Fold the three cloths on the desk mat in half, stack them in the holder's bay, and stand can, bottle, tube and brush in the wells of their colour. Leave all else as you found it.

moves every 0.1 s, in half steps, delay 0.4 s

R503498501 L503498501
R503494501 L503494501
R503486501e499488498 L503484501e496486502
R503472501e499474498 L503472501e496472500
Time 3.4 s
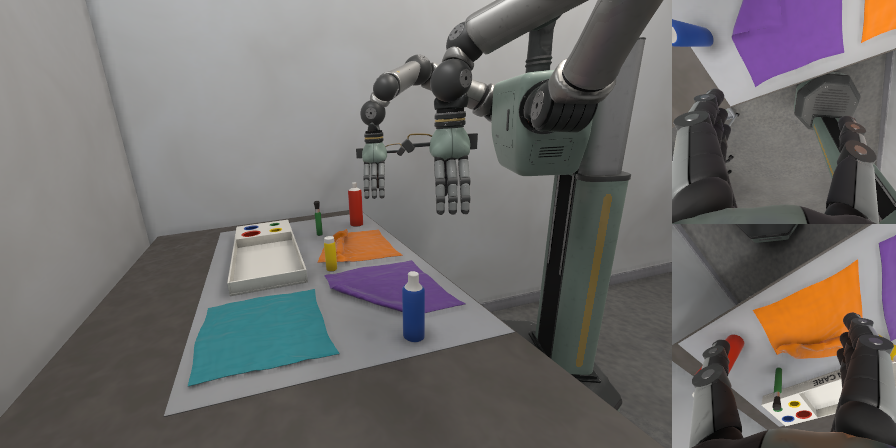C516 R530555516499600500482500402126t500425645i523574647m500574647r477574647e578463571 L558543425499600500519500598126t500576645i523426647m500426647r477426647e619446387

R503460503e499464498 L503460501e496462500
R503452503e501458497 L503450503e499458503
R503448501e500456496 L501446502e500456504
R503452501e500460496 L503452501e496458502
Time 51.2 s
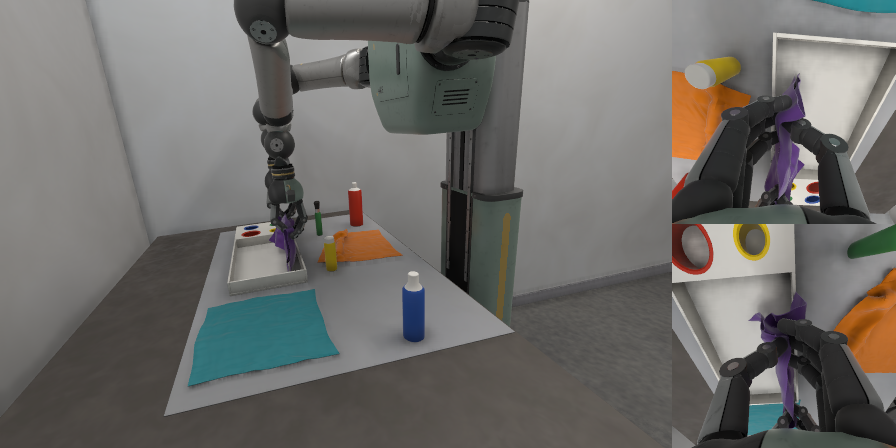C516 R454570504501600500597499523000t500495642i523502644m500512647r477504645e463464567 L464572464500600500403500477000t500505643i523499643m500488647r477498645e477456405

R463536489e487520475 L466532491e498550496
R463534489e487518475 L465532489
R463532489499500503500e490520476 L468532490
R468528492e490516476 L471526493e504530505
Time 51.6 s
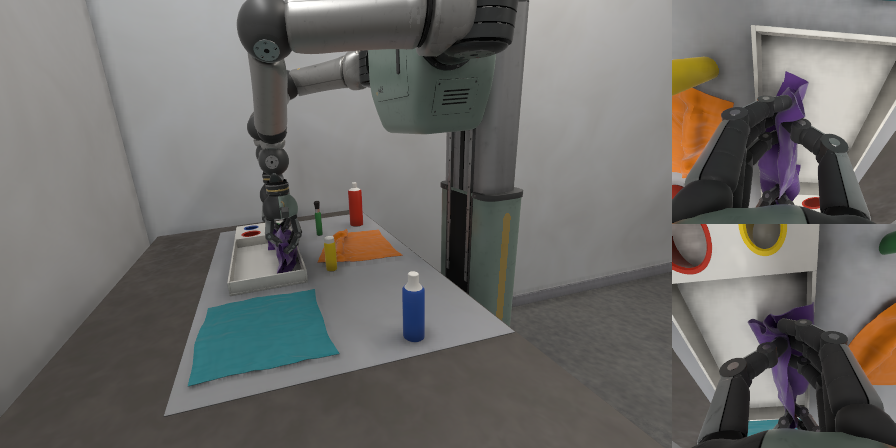C516 R448580502501600500597499523000t500495642i523502644m500512647r477504645e461468562 L458581462500600500403500477000t500505643i523499643m500488647r477498645e477463407

R475522493 L478520494e504538498
R489512494 L490510496
hold
R502498499 L502498499
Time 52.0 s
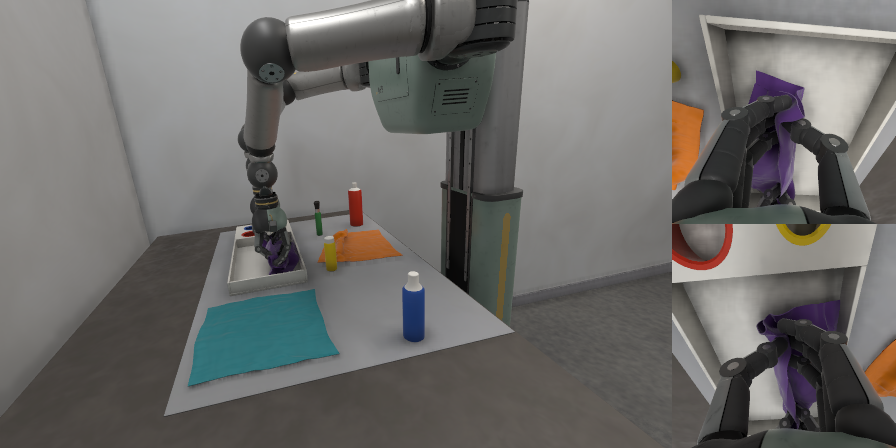C516 R439587500500600500597500523000t500495642i523502644m500512647r477504645e458472557 L450588460500600500403500477000t500505643i523499643m500488647r477498645e477471407

hold
Rt500508497
Rt500503499i500503501m500493497r500502500 Lt500496498i500496502m500508497r500498500
Rt500494501i500509502m500499498r500508501 Lt500505500i500490502m500501498r500492501
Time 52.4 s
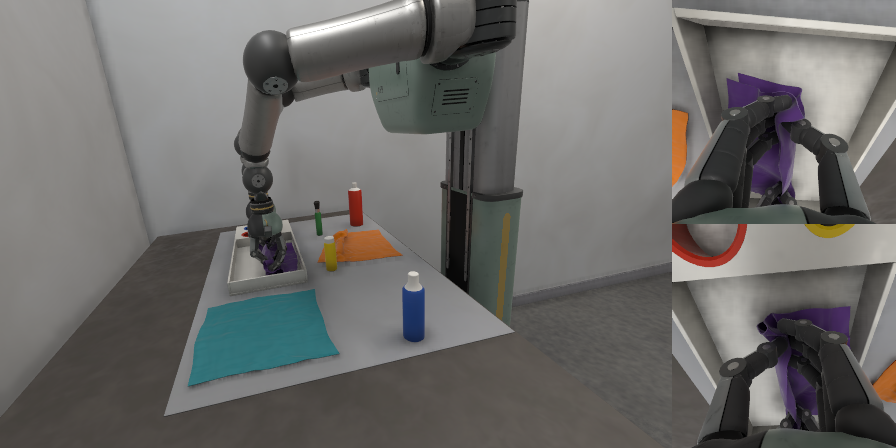C516 R437589500500600500597500523000t500495642i523502644m500512647r477504645e458473555 L449589460500600500403500477000t500505643i523499643m500488647r477498645e478474407

Rt500488502i500513502m500503499r500511502 Lt500511502i500486503m500496499r500487502
Rt500486503i500511502m500504499r500511502 Lt500513502i500488502r500488502
Rt500489502r500507501 Lm500495500
Rt500495501 Lt500506501
Rr500501500 Lt500502500m500499500r500499500
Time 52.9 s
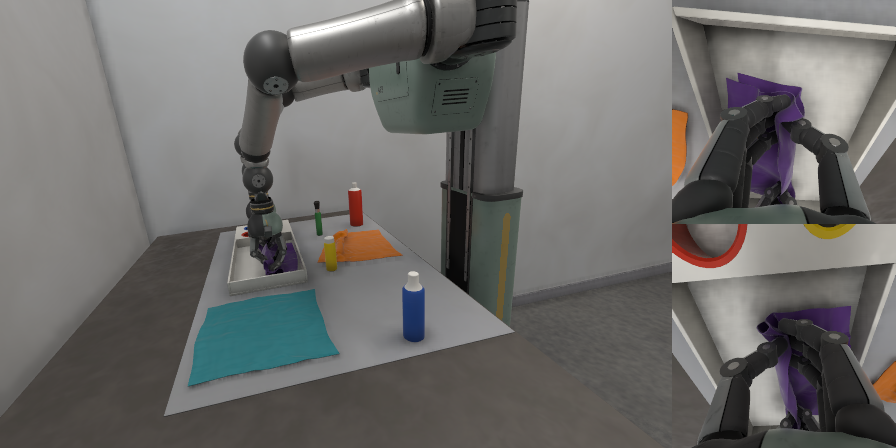C516 R437589500500600500597500523001t500494643i523507645m500512647r477507645e458473555 L448589460500600500403500477001t500507643i523494645m500489647r477494645e478474407

R501498497 L501498497
R492498497 L490498496
R480496493 L477498492
R473496492 L473498492
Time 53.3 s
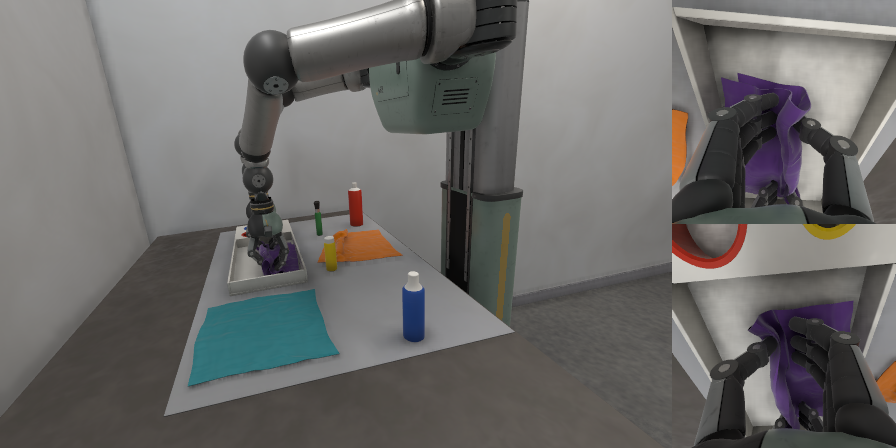C516 R437589500500600500597500523016t500482645i523515647m500516646r477516646e458473555 L448589460500600500403500477016t500518645i523485647m500484646r477484647e478474407

R472496490 L470498491
R473498492 L468496492
R471496493 L468494492e504510509
R471488493 L468490492e503516507
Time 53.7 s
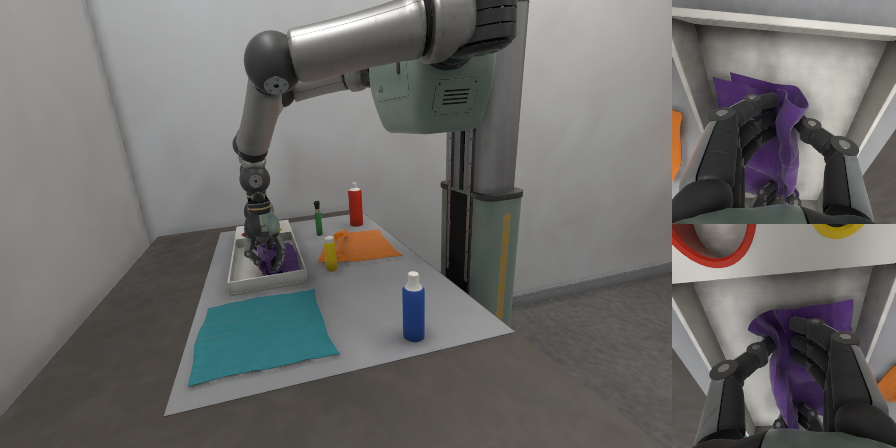C516 R434589499500600500597500523016t500482645i523515647m500516646r477516646e457473553 L445589459500600500403500477016t500518645i523484647m500484646r477484647e478474408

R470480491 L469482489
R472468490 L470470491
R475458491t500498500i500502500m500502500r500502500 L472458490t500502500i500498500m500498500r500498500
R487456490t500495500i500506500m500505500r500505500 L487456490t500506500i500494500m500495500r500494500
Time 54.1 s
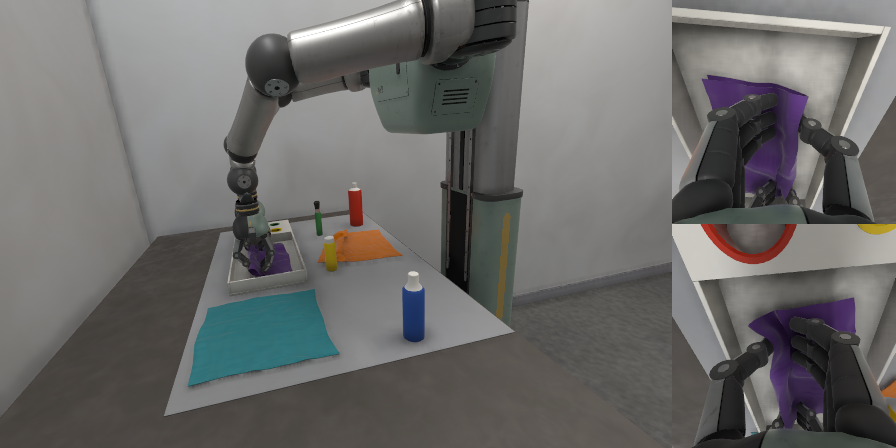C516 R427589498500600500597500523016t500482645i523515647m500516646r477516646e455472550 L437588457500600500403500477016t500518645i523484647m500484646r477484647e478476410

R502460484t500491500i500509500m500508500r500509500 L505460481t500509500i500491500m500491500r500491500
R520472455t500489500i500511500m500511500r500511500 L523472451t500511500i500489500m500489500r500489500
R536486424t500488500i500512500m500512500r500512500 L536486420t500512500i500488500m500488500r500488500
R542496404t500487500i500512500m500512500r500512500e483502433 L541496401t500513500i500488500m500488500r500488500
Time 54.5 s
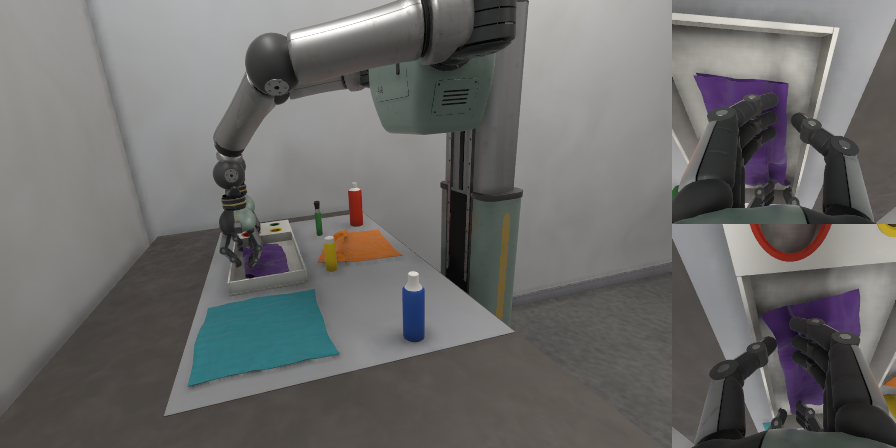C516 R421582496500600500597500523017t500482645i523516647m500517646r477517646e455469548 L431582455500600500403500477017t500518645i523484647m500483646r477483647e477472410

R543500402t500487500i500512500m500512500r500512500 L544502397t500513500i500488500m500488500r500488500
R543502402t500487500i500512500m500512500r500512500 L544502399501500497500t500513500i500488500m500488500r500488500
R544502403499500498500t500487500i500512500m500512500r500512500 L543502402t500512500i500488500m500488500r500488500
R544502403499502498500i500509500 L543502402t500509500e530486416
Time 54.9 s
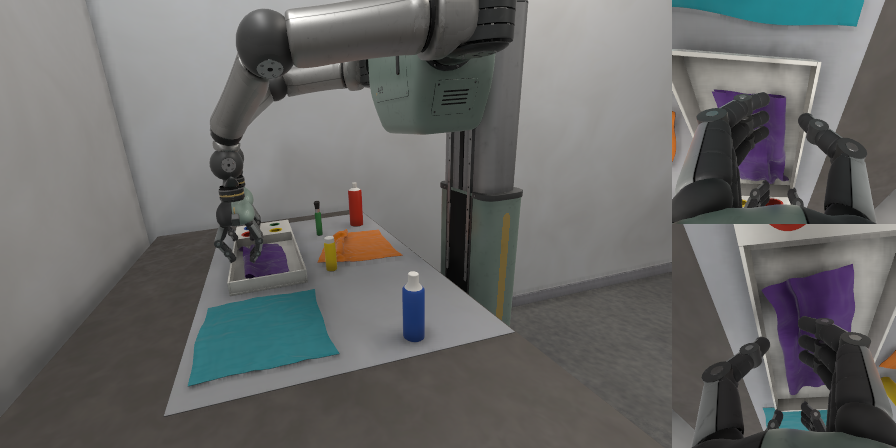C516 R426577484500600500597500523040t500471645i523528647m500528647r477528647e452468540 L436577443500600500403500477040t500529645i523472647m500471646r477471647e478467391

R546502403 L546504398
R542502404 L543502400
R544502403500500500500 L544502399499502498500
R544502403 L543502402
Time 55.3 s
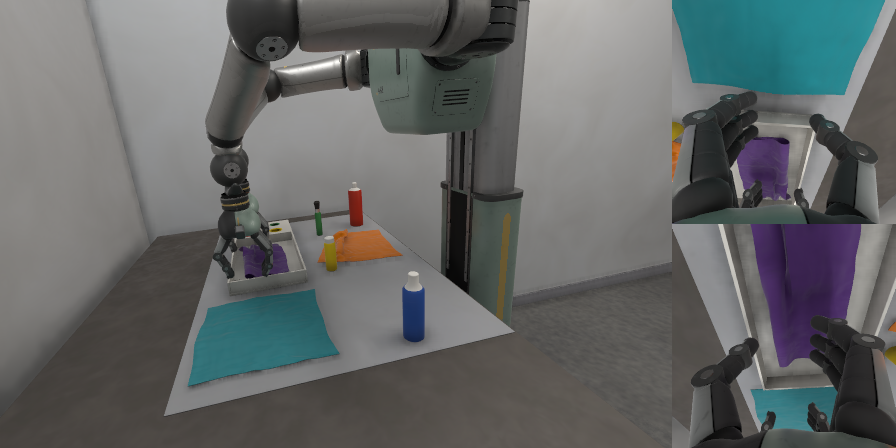C516 R435578463500600500597500523067t500457645i523542647m500542647r477542647e450471523 L445578421500600500403500477067t500543645i523458647m500458647r477458647e484464370

R542502404 L543502402e559508423
R542502409e525510409 L541502407e565522423
R540502418 L537502413e564524434
R528498438500500500500 L529500434501500497500
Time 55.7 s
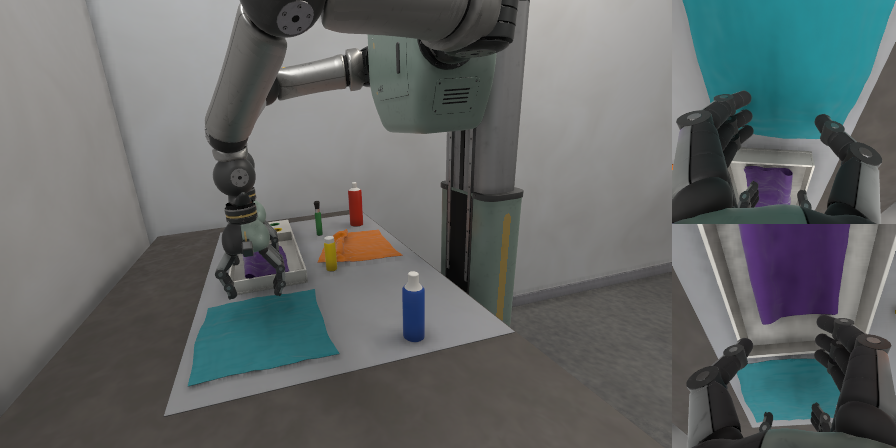C516 R444579441501600500597499523074t500453645i523545647m500545647r477545647e452474503 L454579399501600500403501478074t500547645i523455647m500455646r477455647e495462353

R519500462 L520500459
R508498484 L508496482
L504498498498500501500
L502498504
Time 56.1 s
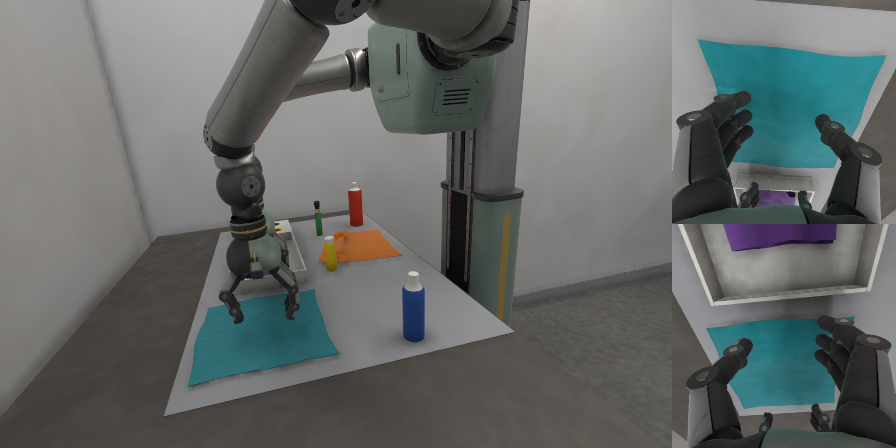C516 R453579422501600501597499523074t500453645i523545647m500545647r477545647e457476486 L463580379501600500403501477074t500547645i523455647m500455646r477455647e509465338

hold
hold
hold
hold
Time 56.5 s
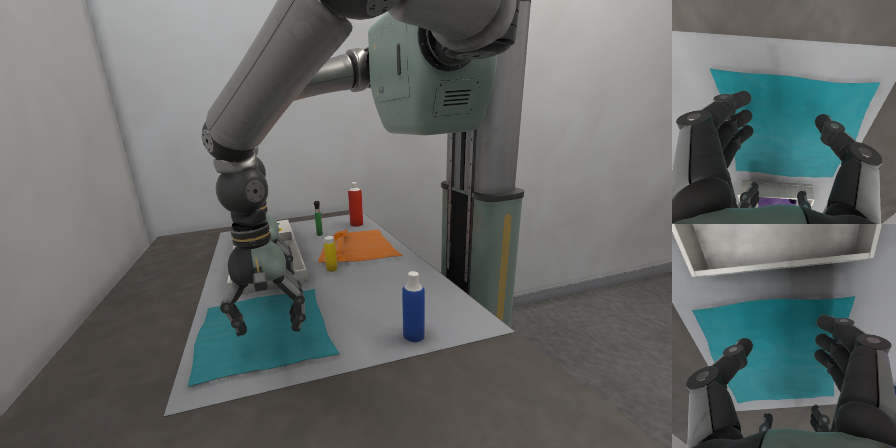C516 R455579418501600501597499522074t500453645i523545647m500545647r477545647e459477484 L465580375502600501403502478074t500547645i523455647m500455646r477455647e511465337

R500498504 L499496503
hold
hold
hold
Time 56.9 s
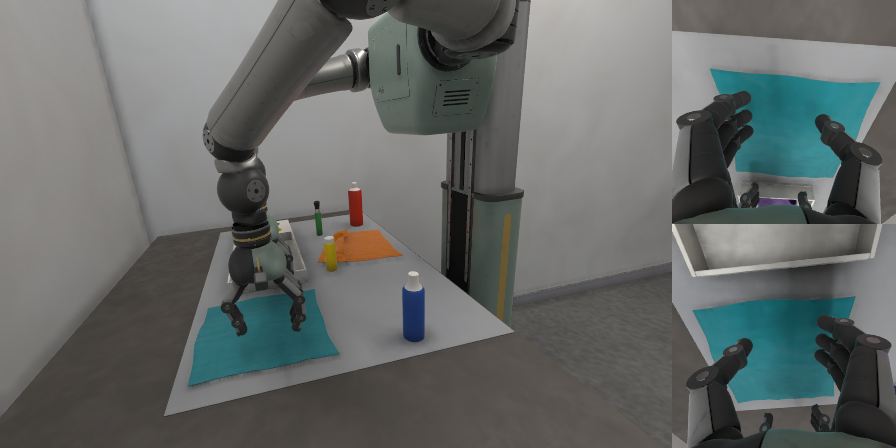C516 R455579418501600501597499522074t500453645i523545647m500545647r477545647e459477484 L465580375502600501403502478074t500547645i523455647m500455646r477455647e511465337

R502514504 L502514504
R502532504 L500532504
R501544502 L499544503
R500546500 L499546503
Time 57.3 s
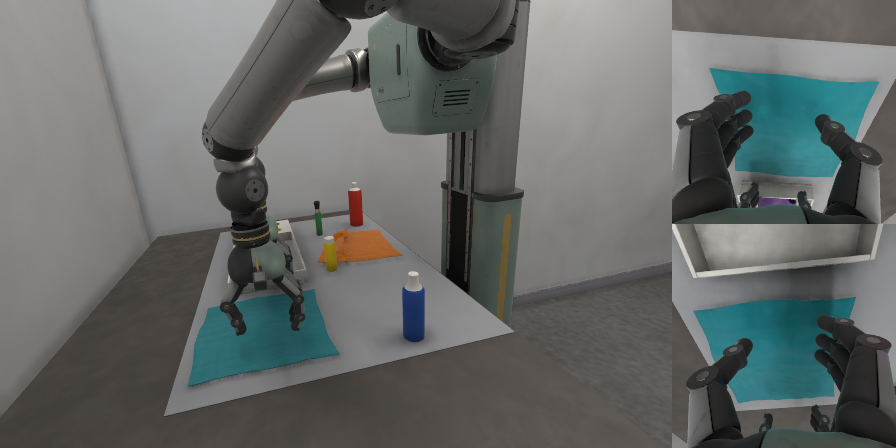C516 R454579418501600501597499522074t500453645i523545647m500545647r477545647e458477484 L464579375502600501403502478074t500547645i523455647m500455646r477455647e510465337

R501538502 L502538504
R502524504 L501526502
R502518504 L501518502
R503516503 L502514504
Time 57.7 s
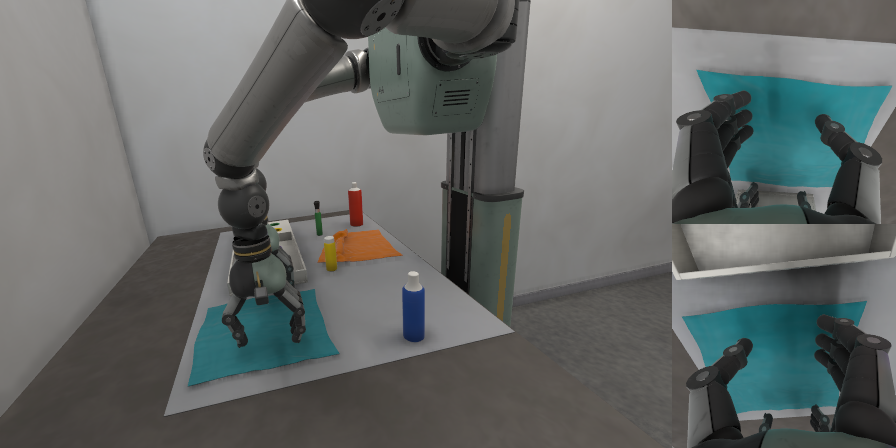C516 R454588418501600501597499522074t500453645i523545647m500545647r477545647e460482482 L464588375502600501403502478074t500547645i523455647m500455646r477455647e508470339

R501508502 L503508503
R501502502
R501502502499500498500
hold
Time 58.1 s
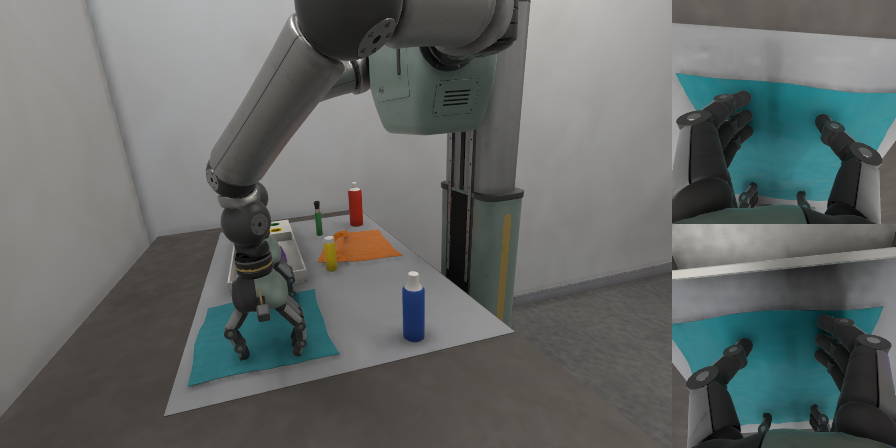C516 R454593418501600501597499523074t500453645i523545647m500545647r477545647e461485482 L463593375501600500403501477074t500546645i523455647m500455646r477455647e507473340

Rt500501500i500499500m500498500r500498500 Lt500498500i500502500m500502500r500501500
Rt500503500 Lt500496500r500502500
Rt500509500i500495500m500495500r500495500 Lt500490500i500505500m500505500r500505500
Rt500515499i500492500m500493500r500493500 Lt500484499i500508500m500507500r500508500
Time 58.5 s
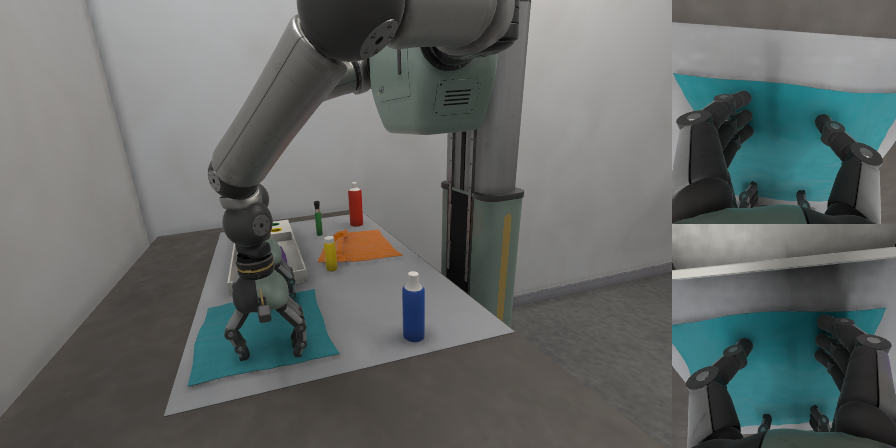C516 R454593418501600500597499522074t500453645i523545647m500545647r477545647e461485482 L463593375501600500403501477074t500547645i523455647m500455646r477455647e507473340

Rt500516499i500491500m500492500r500492500 L503504503501500497500t500483499i500508500m500507500r500509500
Rt500516498i500491499m500493499r500493499 Lt500483498i500508499m500507499r500509499
Rt500516498i500491499m500492499r500492499 Lt500484498i500509499m500507499r500509499
R505502502501500497500t500515498i500490499m500492499r500492499 Lt500485498i500509499m500508499r500508499
Rt500512498i500491499m500492499r500492499 L508502503500500496500t500486498i500509500m500508500r500508500
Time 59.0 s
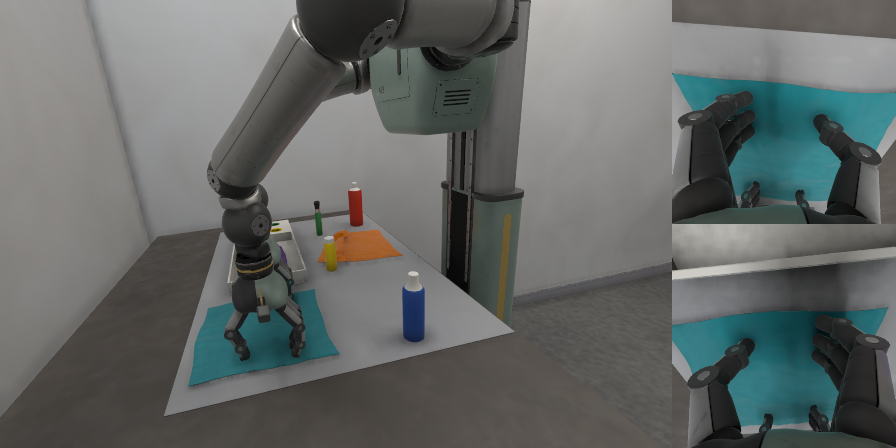C516 R453593418501600500597499522061t500459645i523541647m500539647r477539647e461485482 L463593375501600500403501477062t500541645i523459647m500461646r477459647e507473340

Ri500493500m500494500r500494500 Lt500488498i500508500m500507500r500507500
Rt500505499i500495500m500495500r500495500 L507502501t500489499i500507500m500506500r500506500
Rt500502501 Lt500494500
R503500503501500497500i500497500 Li500504500m500503500r500503500
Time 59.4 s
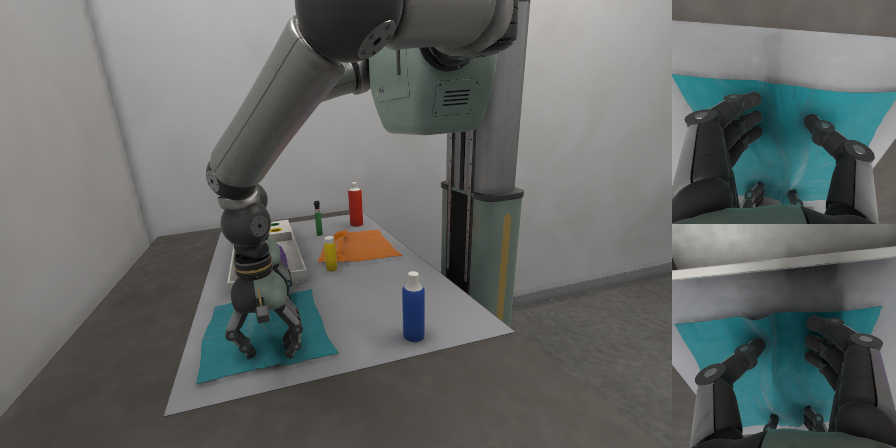C516 R453593418501600501597499522040t500472643i523531646m500530645r477530645e462485481 L463593375501600501403501477043t500530643i523468646m500469646r477469646e507473340

Lt500499501
R501502502499500498500t500501500i500497500m500498500r500498500 L503502501501500497500t500498500i500503500m500502500r500503500
Rt500505499i500496500m500496500r500496500
R503502503501498497500 L504502500498500496500t500497500i500503500m500502500r500503500
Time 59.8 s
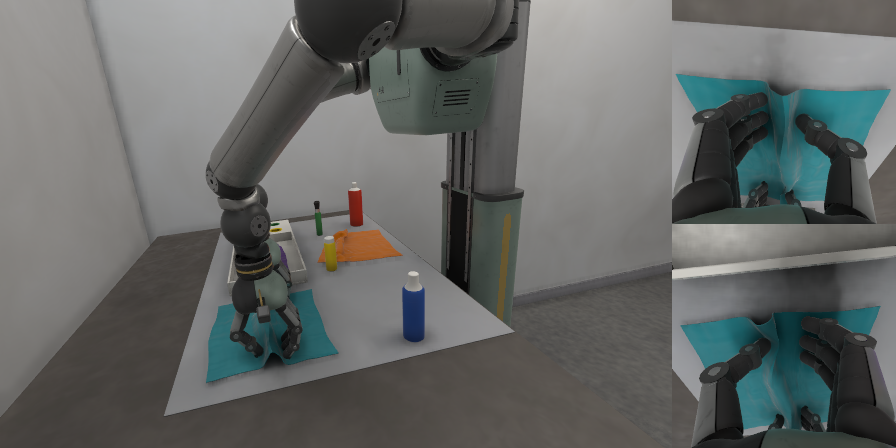C516 R454593418502600501597498522032t500476643i523527646m500525645r477525645e462485481 L463593375502600501403502477030t500523643i523474646m500475646r477474646e507473340

Rt500499502i500500501m500500501r500500501 Lt500493499i500505500m500505500r500504500
R505502502501500497500t500499501 Lt500490497i500506499m500506499r500505499
Rt500504500i500498500m500499500r500499500 L507502501501500497500t500490497i500506499m500506499r500505499
R505502502500500496500t500510498i500494499m500495499r500495499 L505502502t500491498i500506499m500505499r500505499
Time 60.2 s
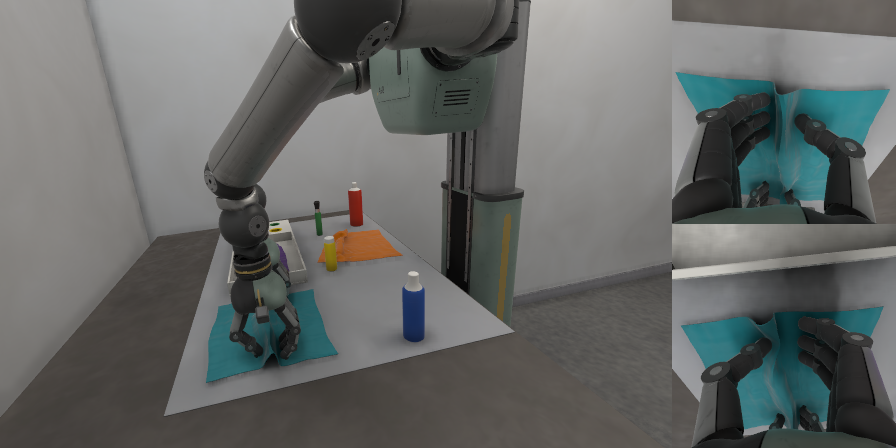C516 R453593418503600501597497523027t500477643i523524646m500522645r477522645e462485481 L463593375503600501403503477027t500522643i523476646m500477645r477477646e507473341

Rt500512496i500493498m500494498r500493498 L503500501501500497500t500494499m500504500r500504500
R506502504500500496500t500511497i500494499m500494499r500494499 L500500500501500497500t500495500i500504500m500504500r500504500
R503502503t500509497i500495499m500495499r500495499 L498500501501500497500t500496500i500505500m500504500r500504500
R501500502501500497500t500495504i500501502m500501502r500501502 L498500501499500498500t500496499i500506499r500505499
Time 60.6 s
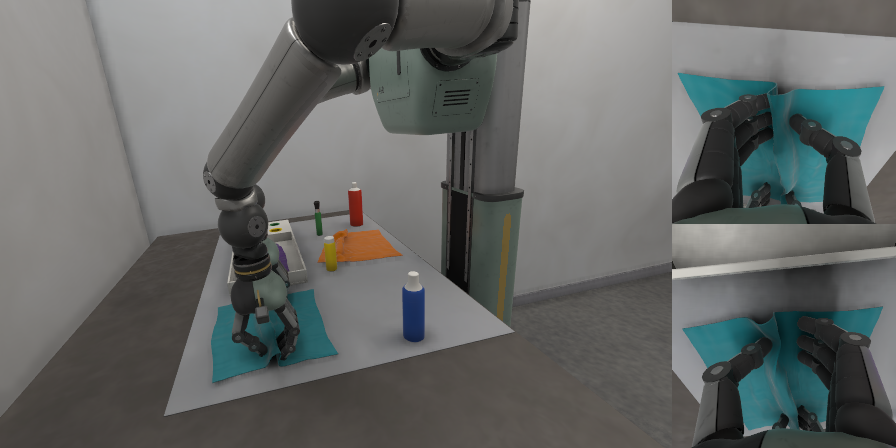C516 R453593418504600501597496523025t500478644i523522646m500522646r477522646e462485480 L464593375504600501403504477013t500513641i523482645m500483645r477482645e506474341

R501498502500500496500t500497504i500498502m500499502r500499502 L498500501499500498500t500496499i500507499m500504500r500505499
R501498502500500496500t500497504m500499502r500499502 L498500501501500497500t500496499r500504499
R499500503t500499503i500496501m500496501r500496501 L498498501i500506499m500503500r500503500
R501500502t500501502i500494500m500495500r500495500 L498496501500500500500t500497499i500506499m500504499r500503500
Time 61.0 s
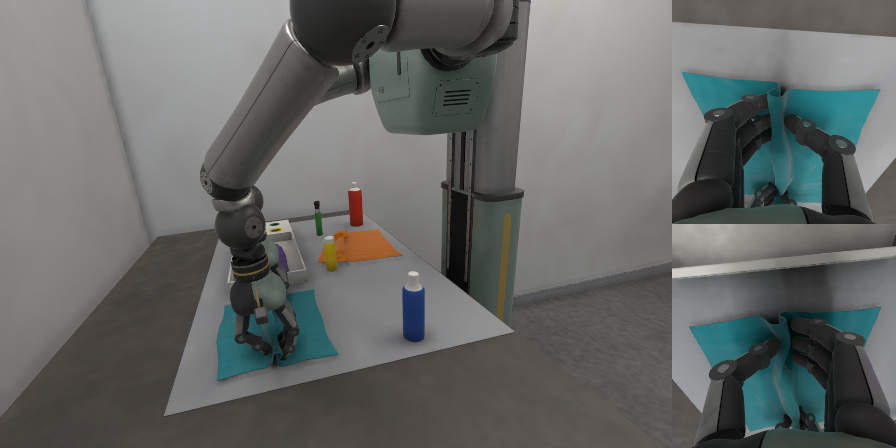C516 R454594418506600502597494523010t500488641i523517645m500516645r477516645e463486480 L464593375507600502403507477004t500508641i523483646m500487645r477486645e506474342

R502498504t500498501i500498499m500499499r500499499 L500494500t500497499
R502498504t500504499i500495498m500496499r500496499 L501494502t500496499i500504499m500504499r500503499
Rt500509496i500494497m500494498r500494498
Rt500512495i500493498m500492498r500492498 Lm500505499r500502500
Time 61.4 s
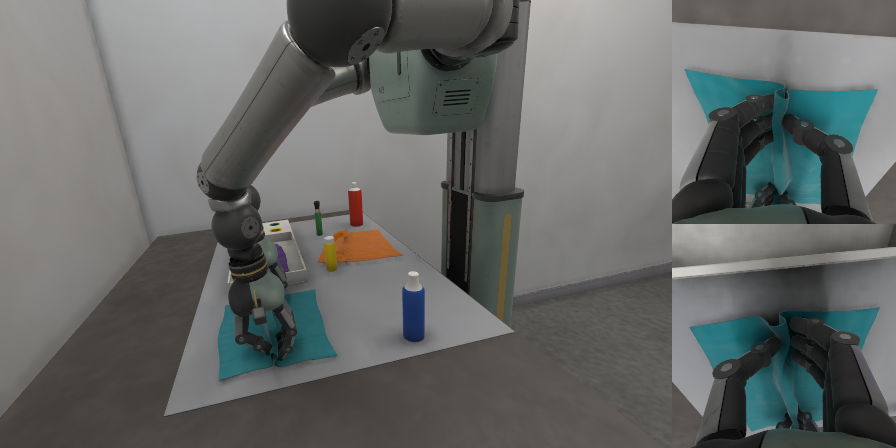C516 R454593418508600502597492523008t500488644i523514647m500514647r477514647e463486479 L464593375508600502403508477000t500506640i523489645m500488645r477490645e505474342

Rm500494498r500494498 Lt500495499i500502500r500502500
Ri500496499
Rt500508497m500494498r500498499 Li500502500m500506498
R501494502 L503494501t500494498i500503500m500507498r500502500
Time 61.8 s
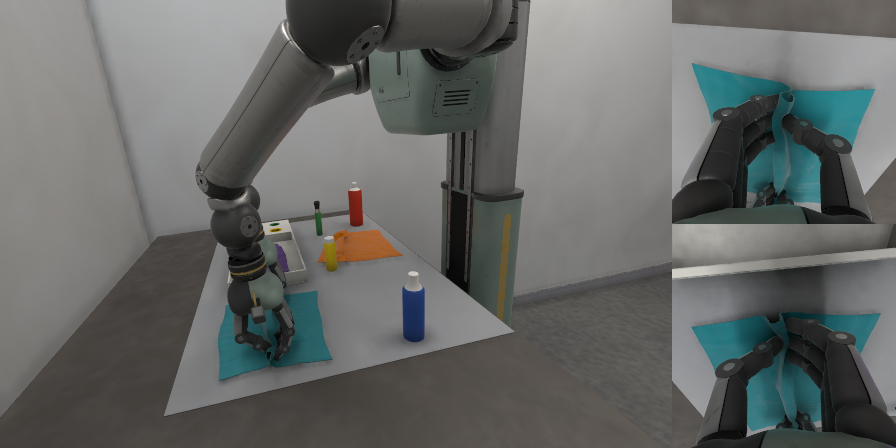C516 R454593418508600502597492523000t500493642i523508645m500510646r477509645e463486480 L463593375508600502403508477000t500506641i523492644m500488645r477492644e505474342

R501490502 L503490501r500503500
R503484503499500503500i500499500m500493498r500498500 L501484502499500503500i500503499
R502478504498500505500i500498500 L502478504t500493497m500509497r500503499
R502468504499500507500r500497500 L503468503499500507500i500502499r500503499
R503458503499500509500t500508496m500492498r500497499 L503458501498500510500
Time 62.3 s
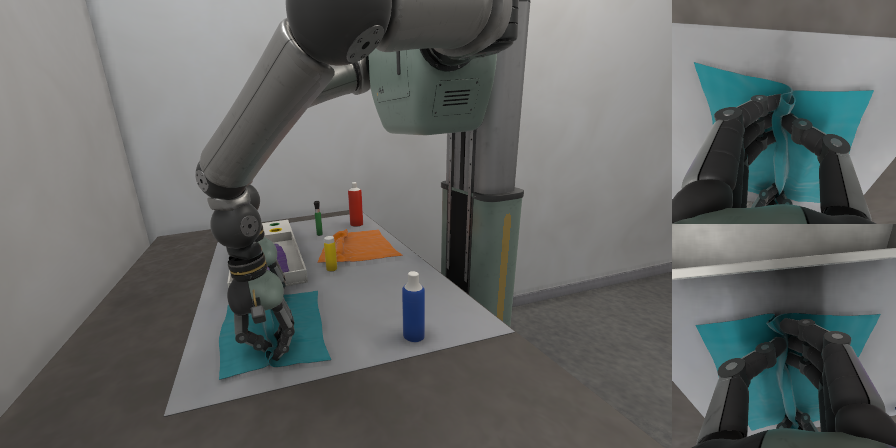C516 R454593418508600502597492523000t500494642i523505644m500511646r477506644e462485480 L464592375508600502403508477000t500505642i523493645m500488646r477493645e505473342

R503460503498500510500 L503460501498500510500i500502500
R501468502 L503468501499500507500
R502482504499500503500i500499500m500491497 L503482501499500503500
Rt500508496
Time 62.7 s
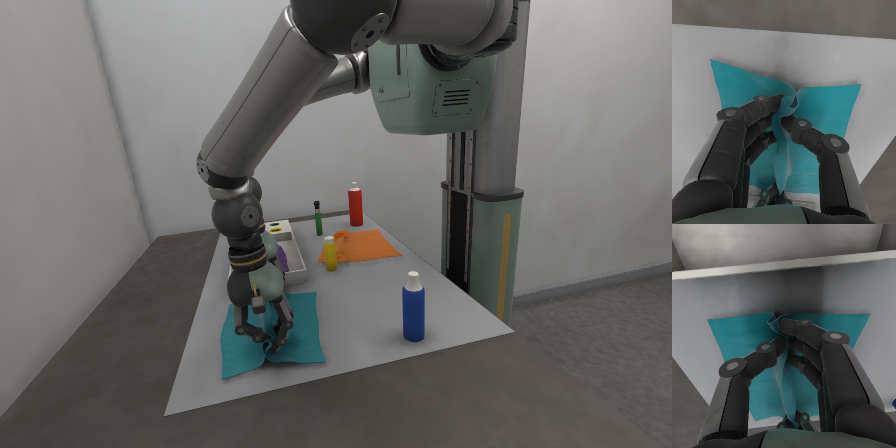C516 R454587418504600501597496523000t500494643i523504644m500511646r477506645e460481483 L464587375504600501403504477000t500505642i523495644m500488646r477494645e508469339

hold
hold
hold
R503510503
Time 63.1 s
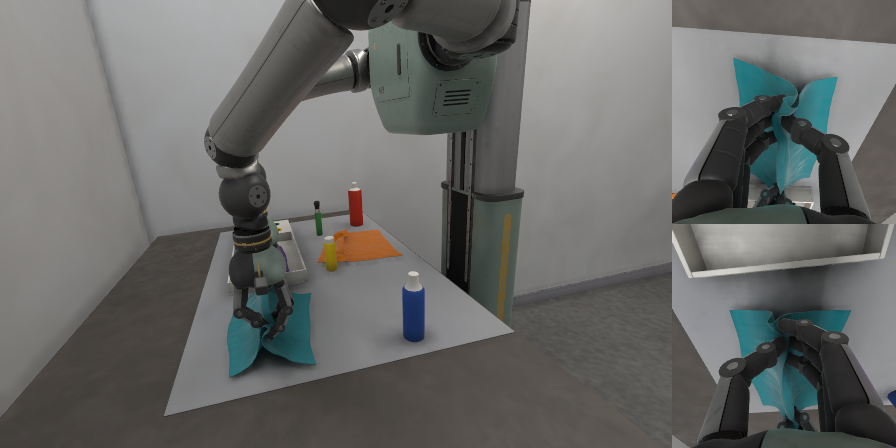C516 R454582418500600500597500523000t500495642i523503644m500511647r477505645e459478484 L464581375500600500403500477000t500505642i523496644m500488646r477494645e511467337

R502522504
R501530502
R501534502 L501498502r500503499
R503532503
